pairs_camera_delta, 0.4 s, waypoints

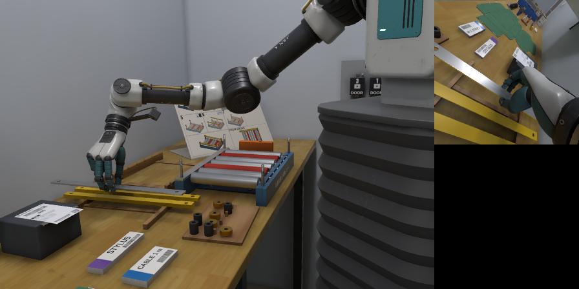R -263 103 956, 3 98 21, -30 21 -93, 18, tips 16 30 124, 24 63 125, 5 63 125, -10 41 57, -22 41 52. Base. Camera 380, -4 -97 -22

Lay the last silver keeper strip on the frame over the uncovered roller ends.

position x=-8 y=-65 z=-24 rotation rx=+0.3 ry=+6.8 rz=+1.5 grip=-15 thumb thumb_x=+2 thumb_y=+24 thumb_z=-9 index index_x=-2 index_y=-12 index_z=-4 middle middle_x=+0 middle_y=-12 middle_z=-6 ring ring_x=+0 ring_y=+1 ring_z=-1 little little_x=+0 little_y=+1 little_z=-1 | base forward=+0 left=+0 turn_left=+0.0
